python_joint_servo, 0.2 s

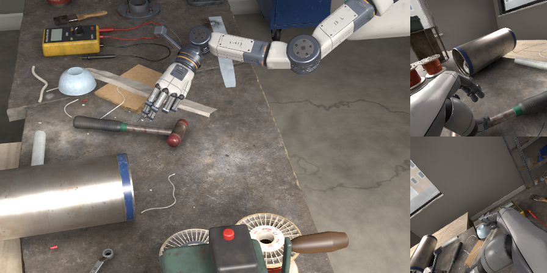R joints 48 62 -37 136 35 -53 125, 475 -88 297, 44 85 -31, 89 -45 3, 96, tips 15 -12 123, 21 106 124, 4 106 125, -13 107 122, -28 104 102. L joints 57 24 -54 62 -6 -79 107, 659 289 70, 49 15 -86, -31 -89 -34, 33, tips 15 -24 124, 23 -72 125, 6 -72 125, -10 -40 66, -21 -39 59. Torso joints 482. Camera 714 1622 1000, -11 -79 -60, -99 14 0
right.servo_j([0.834, 1.082, -0.652, 2.367, 0.619, -0.923, 2.182])
right.gripper.move(0.096)
right.move_thumb(0.015, -0.012, 0.123)
right.move_index(0.021, 0.106, 0.124)
right.move_middle(0.004, 0.106, 0.125)
right.move_ring(-0.013, 0.107, 0.122)
right.move_little(-0.028, 0.104, 0.102)
left.servo_j([1.003, 0.413, -0.945, 1.077, -0.104, -1.384, 1.876])
left.gripper.move(0.033)
left.move_thumb(0.015, -0.024, 0.124)
left.move_index(0.023, -0.072, 0.125)
left.move_middle(0.006, -0.072, 0.125)
left.move_ring(-0.010, -0.040, 0.066)
left.move_little(-0.021, -0.039, 0.059)
torso.move(0.482)

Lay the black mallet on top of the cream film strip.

left.servo_j([0.999, 0.415, -0.947, 1.074, -0.116, -1.379, 1.888])
left.gripper.move(0.036)
left.move_thumb(0.015, -0.021, 0.125)
left.move_index(0.024, -0.072, 0.125)
left.move_middle(0.006, -0.073, 0.126)
